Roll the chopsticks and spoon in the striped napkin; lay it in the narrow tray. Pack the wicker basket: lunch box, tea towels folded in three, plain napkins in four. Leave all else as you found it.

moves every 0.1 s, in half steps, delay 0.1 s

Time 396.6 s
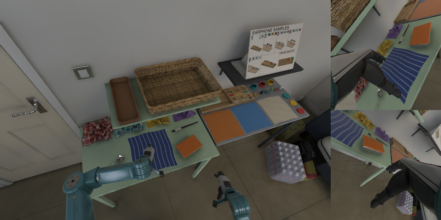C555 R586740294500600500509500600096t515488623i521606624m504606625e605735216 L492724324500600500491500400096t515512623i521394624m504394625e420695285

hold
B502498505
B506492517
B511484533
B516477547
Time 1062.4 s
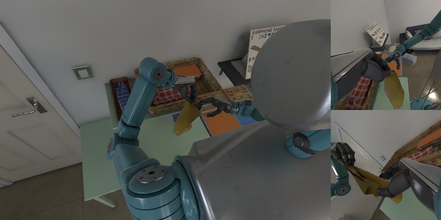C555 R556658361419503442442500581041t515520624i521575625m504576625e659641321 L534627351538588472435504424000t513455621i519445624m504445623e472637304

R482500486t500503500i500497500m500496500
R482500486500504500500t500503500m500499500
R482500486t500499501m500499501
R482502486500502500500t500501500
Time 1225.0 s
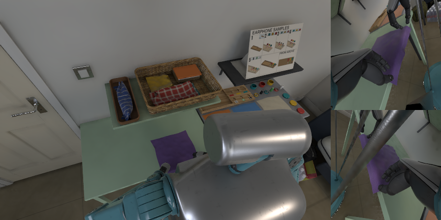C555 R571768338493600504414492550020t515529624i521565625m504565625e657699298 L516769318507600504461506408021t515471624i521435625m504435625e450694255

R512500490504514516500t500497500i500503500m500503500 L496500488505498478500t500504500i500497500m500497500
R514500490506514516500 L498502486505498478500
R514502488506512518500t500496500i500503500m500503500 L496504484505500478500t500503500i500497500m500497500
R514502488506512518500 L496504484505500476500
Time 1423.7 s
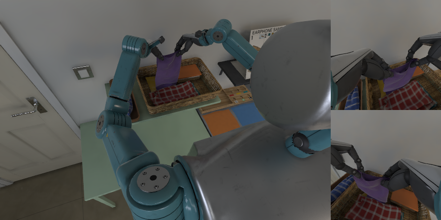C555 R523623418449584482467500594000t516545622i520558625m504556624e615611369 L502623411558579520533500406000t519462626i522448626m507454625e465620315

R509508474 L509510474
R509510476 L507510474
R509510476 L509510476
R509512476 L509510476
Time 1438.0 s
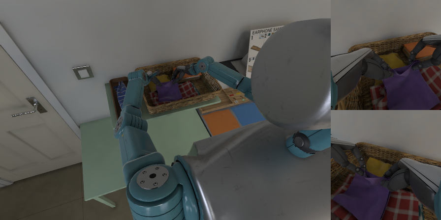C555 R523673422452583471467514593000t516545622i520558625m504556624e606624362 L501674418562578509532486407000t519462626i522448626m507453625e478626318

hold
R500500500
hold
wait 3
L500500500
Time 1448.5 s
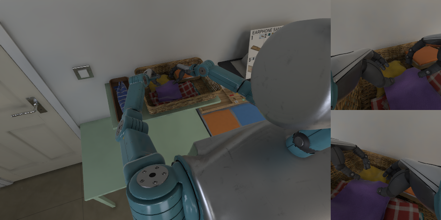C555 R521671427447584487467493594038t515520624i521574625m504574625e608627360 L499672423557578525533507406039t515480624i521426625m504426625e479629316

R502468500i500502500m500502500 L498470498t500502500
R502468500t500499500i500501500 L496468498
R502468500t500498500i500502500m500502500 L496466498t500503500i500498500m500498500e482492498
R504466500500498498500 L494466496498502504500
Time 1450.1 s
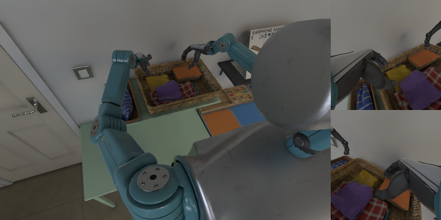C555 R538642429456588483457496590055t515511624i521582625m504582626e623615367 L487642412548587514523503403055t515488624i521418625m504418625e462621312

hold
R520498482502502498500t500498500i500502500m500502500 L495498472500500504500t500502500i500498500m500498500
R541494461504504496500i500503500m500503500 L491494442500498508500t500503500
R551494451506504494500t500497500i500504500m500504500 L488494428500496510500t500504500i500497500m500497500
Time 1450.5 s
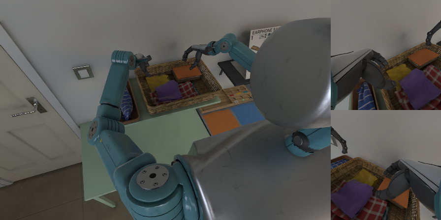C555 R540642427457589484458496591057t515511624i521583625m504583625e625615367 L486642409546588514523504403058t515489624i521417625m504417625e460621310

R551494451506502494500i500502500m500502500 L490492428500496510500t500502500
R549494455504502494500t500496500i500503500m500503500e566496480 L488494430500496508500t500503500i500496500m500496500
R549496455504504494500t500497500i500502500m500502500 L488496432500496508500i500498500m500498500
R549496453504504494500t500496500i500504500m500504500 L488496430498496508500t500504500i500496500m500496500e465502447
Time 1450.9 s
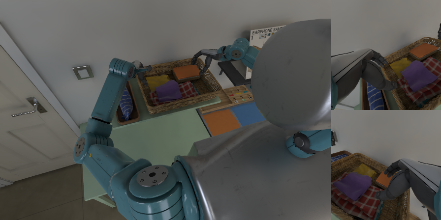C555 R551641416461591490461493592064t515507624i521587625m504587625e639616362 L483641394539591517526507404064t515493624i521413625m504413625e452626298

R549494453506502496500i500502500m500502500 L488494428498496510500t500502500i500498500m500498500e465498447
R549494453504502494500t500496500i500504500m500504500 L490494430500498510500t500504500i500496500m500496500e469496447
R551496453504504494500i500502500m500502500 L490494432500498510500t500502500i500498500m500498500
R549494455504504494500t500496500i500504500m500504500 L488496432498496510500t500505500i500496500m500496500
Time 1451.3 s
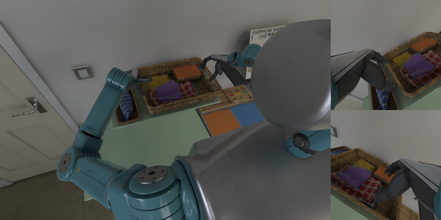C555 R562639406464593494463491592072t515503624i521590625m504590626e652615357 L481640379532593518528509405072t515496624i521410625m504410625e445626287

R549496455506502494500 L488496430498496508500t500502500i500498500m500498500
R549496453506502494500t500496500i500504500m500504500 L488494430498496508500t500505500i500496500m500496500
R549494453504504494500 L488494430500498510500t500502500i500498500m500498500
R549494455504504494500t500496500i500504500m500504500 L488496430500498510500t500504500i500496500m500496500
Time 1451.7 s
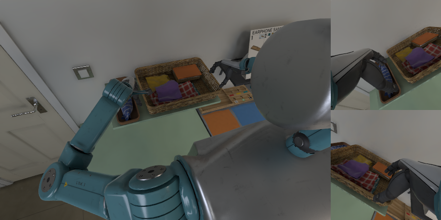C555 R573638397468595500465488593080t515499624i521594625m504594626e664611350 L478638364524595519531511405080t515501624i521406626m504406625e439624275

R549494455504502494500 L488496432498496510500i500498500
R549494453504502494500t500497500i500503500m500504500 L490494432498496510500t500504500i500496500m500496500
R547496457504504496500 L491494436498496508500m500497500
R529498473 L495496460500498506500
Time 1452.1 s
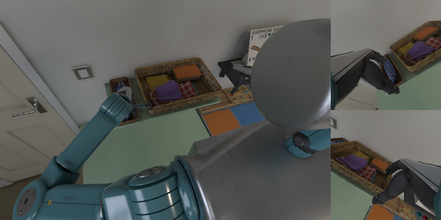C555 R583637387472596504467487593088t515495624i522598625m504598626e674603342 L475637349517597520532514406088t515505624i521402626m504402625e435619262

R510500490500500498500 L498500486
hold
hold
hold
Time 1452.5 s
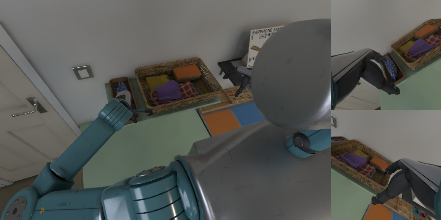C555 R586637385473596505467486593090t515494624i522599625m504599626e678599338 L475637346515597520533514407090t515506624i521401626m504401625e433616257

hold
L500500498
R502500500 L500500498
hold
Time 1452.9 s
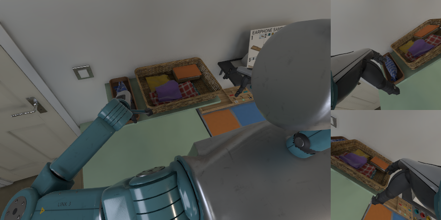C555 R586637385473596504467486593090t515494624i522599625m504599626e678599338 L475637346515597520533514407090t515506624i521401626m504401625e433616257

hold
hold
hold
hold
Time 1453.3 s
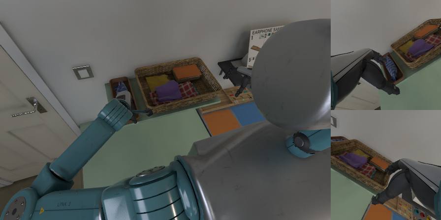C555 R586637384473596504467486593090t515494624i522599625m504599626e678599338 L475637346515597520533514407090t515506624i521401626m504401625e433615257

hold
hold
hold
hold
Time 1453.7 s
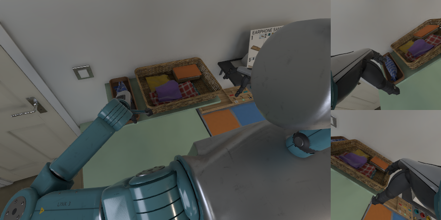C555 R586637384473596504467486593090t515494624i522599625m504599626e678599338 L475637346515597520533514407090t515506624i521401626m504401625e433615257

done
